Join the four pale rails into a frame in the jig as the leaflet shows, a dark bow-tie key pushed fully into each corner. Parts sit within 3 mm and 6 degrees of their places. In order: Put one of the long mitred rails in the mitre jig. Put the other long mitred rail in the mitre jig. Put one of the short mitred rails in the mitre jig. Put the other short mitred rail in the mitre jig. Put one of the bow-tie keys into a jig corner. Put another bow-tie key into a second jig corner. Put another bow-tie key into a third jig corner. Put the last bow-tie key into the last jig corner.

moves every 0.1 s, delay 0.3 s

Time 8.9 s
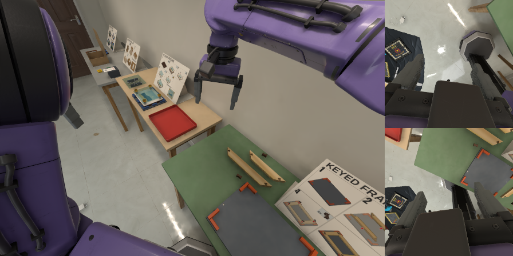C547 R517568339500600500596500472094e555521266 L401579330500600500596500472094e462510274 E517547

B500500417
B500500416
L501500500 B500500417
B500500419
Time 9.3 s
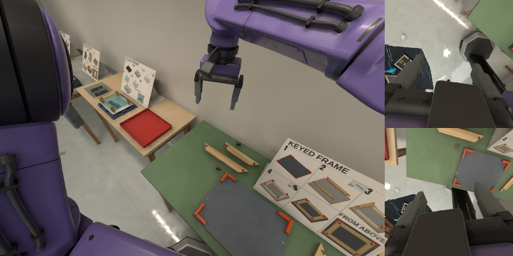C547 R518568339500600500596500472094e555521267 L402579330500600500596500472094e462510274 E517547

B500500422
B500500427
B500500433
L499500499 B500500440
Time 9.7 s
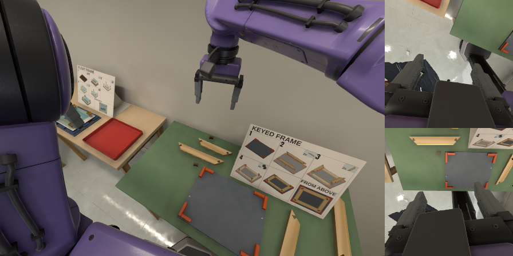C547 R518568339500600500596500472094e555521266 L402579330500600500596500472094e462510274 E517547

B500500449
B500500459
B500500469
R498499500 L498500499 B500500480
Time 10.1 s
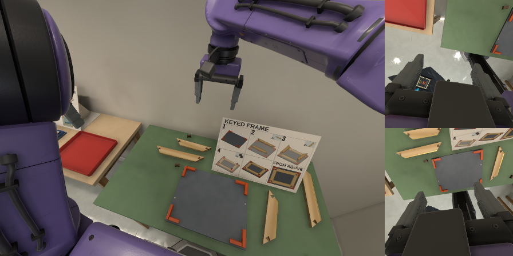C547 R518568339500600500596500472094e555521266 L402579330500600500596500472094e463510274 E517547

B500500491
R498500500 L498500499
hold
hold
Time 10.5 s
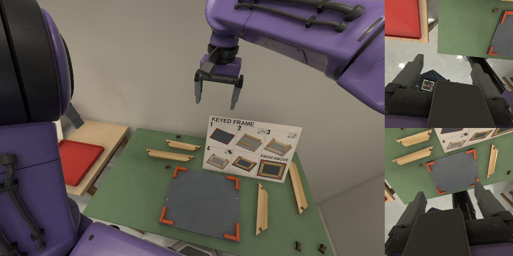C547 R517567339500600500596500472094e556521265 L401579330500600500596500472094e463510275 E517547

hold
hold
E499501
E485516
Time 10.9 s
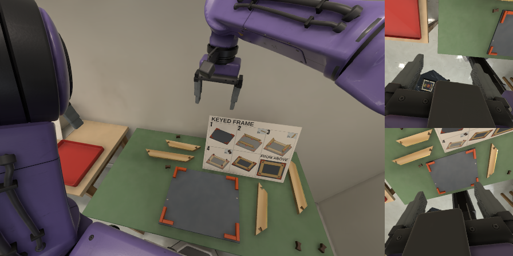C547 R517568339500600500596500472094e557521265 L401579330500600500596500472094e464510275 E517547

E461541
E439564
E434570
E451552
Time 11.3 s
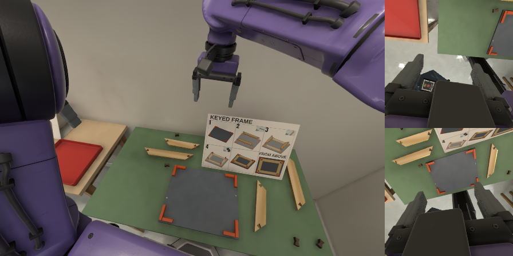C548 R515567340500600500597500474094e555520267 L399578327500600500597500474094e462509274 E515548

hold
hold
hold
hold
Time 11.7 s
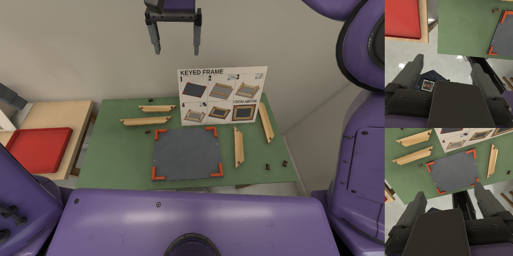C563 R488563343500600500600500498094e545516282 L379574304500600500600500498094e453505268 E501563

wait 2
R509507501500500500468 L505508505500504500468
R519516501 L511518510500509500500
R533527503 L520532519500516500500
R544536504500499500500 L527542525500521500500
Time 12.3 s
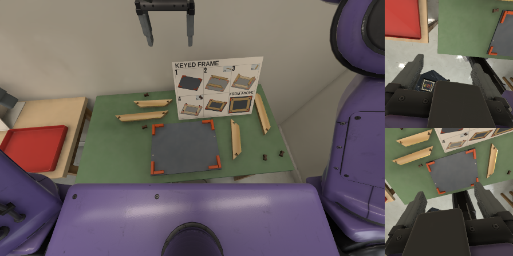C564 R486562344500600500600500500094e544515284 L377573302500600500600500500094e452505267 E500564

R552542505 L532549530500524500500e509509514
R556546505 L534553532500526500500e508510517
R556547505 L535555532500527500500e507511519
R556548505500499500500 L534556532500528500500e499508516
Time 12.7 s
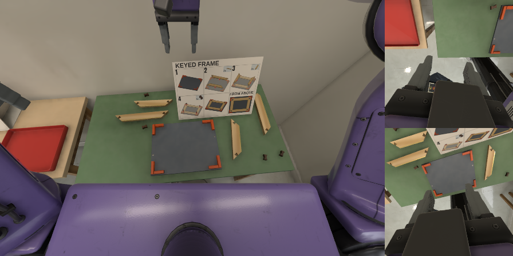C564 R494569344500600500600500500062e552513283 L382582307500600500599500486062e454506269 E500564

R556548505 L534556532501528500500e492506514
R556548504 L535556532501528500500e488507516
R556548504e538512505 L535556533501527500500e483508518
R557547505500499500500 L535556533501527500500e483512523
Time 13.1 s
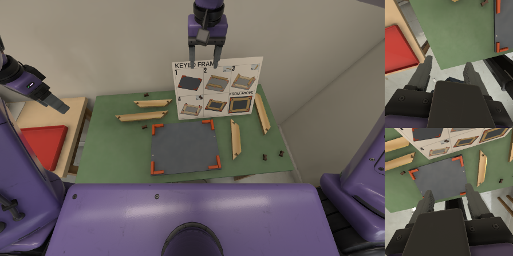C564 R512584346500600500600500501062e565512283 L393599317500600499591500458062e456509274 E500564

R557548505 L535555534501527500500
R557548505 L535555534501528500500
R556548505 L535556534501528500500
R557547505500499499500 L535556533501528500500
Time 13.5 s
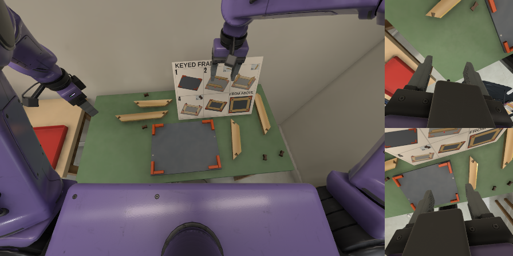C564 R530600348500600500600500502062e577515285 L404617327500600499574500433062e451512280 E500564

R557547505e530522506 L534556533501528500500e499536534
R557548504e530525506 L534556533501527499500e501540533
R557548505e530527505 L533556532501526499500e502543531
R557548505500499500500 L531555530501524500500e501544528
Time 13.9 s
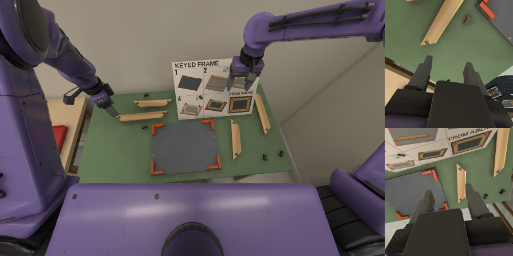C564 R548615350499600500600501503062e587521286 L415635338500600499550500413062e448520291 E500564

R557548505 L523549523501519500500e500540523
R556547505 L515540515501512500500
R556548504 L507526508501506500500
R556547504
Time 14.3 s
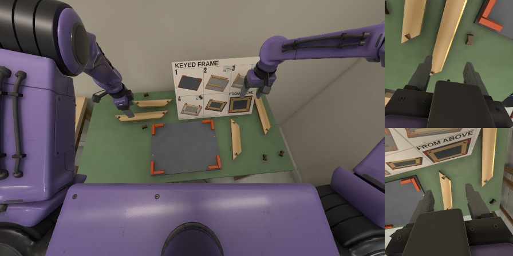C564 R566630351500600500600500504062e597529288 L425653348500600499522499403062e449533301 E500564

R555548504
R551547504501499499500
R540544503
R526538502e507528506 L500500500
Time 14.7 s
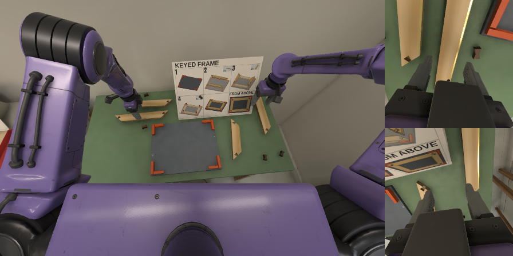C564 R584646353499600499600501504062e604539290 L429663352500600500512500401062e449541305 E500564

R513525502
hold
hold
R500500500
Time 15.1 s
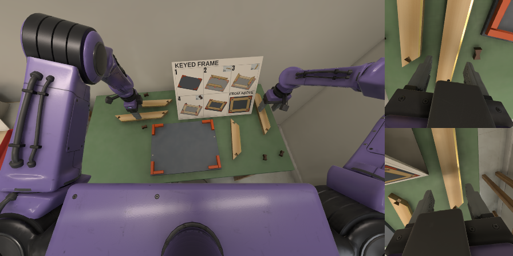C564 R598661354500600500600500505062e608550292 L429664352500600500512500401062e448541305 E500564

hold
hold
L500509500
L500518500
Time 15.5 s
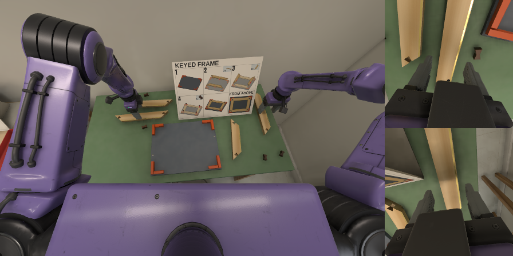C564 R600664354500600500600500505062e609553293 L429664352500600500512500401062e449541305 E500564

L500525500
L501526500500501500500
L501525500
L501522500
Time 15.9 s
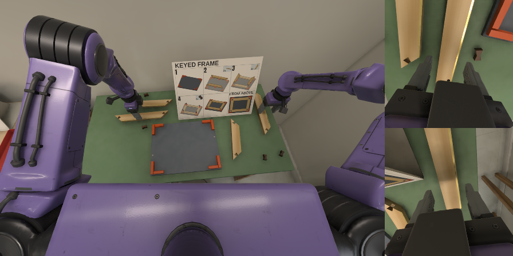C564 R600664354500600500600500505062e609553293 L429666352500600500512500401062e448543306 E500564

L500515500
hold
L499503500
hold
